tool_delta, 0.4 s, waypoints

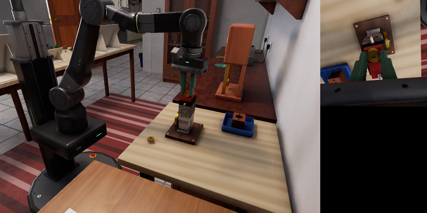R 102 257 643, 0 100 0, -85 0 53, 21. Base. Camera 448, 1 45 89, 100 -2 0

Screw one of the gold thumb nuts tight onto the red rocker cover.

R500501500500500518479 B500500500
